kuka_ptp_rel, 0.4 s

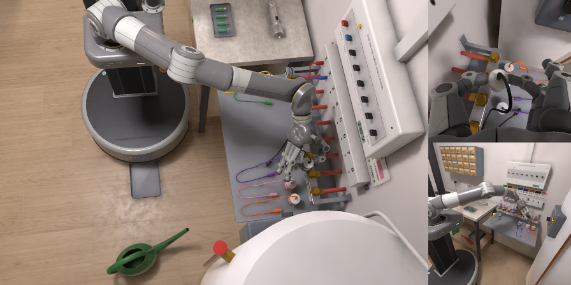R joints -37 68 51 61 98 -76 23, 619 657 177, 75 13 -65, 21 -98 4, 32, tips 0 -31 158, 30 95 176, 0 24 160, -30 102 174. Torso joints 735. Base. Camera 955 190 1597, -30 9 -95, 11 99 6

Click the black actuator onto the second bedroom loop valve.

PTP_REL {A1 -4.77, A2 5.60, A3 0.26, A4 -13.28, A5 0.75, A6 0.58, A7 -6.87}
GRIP(17.7)
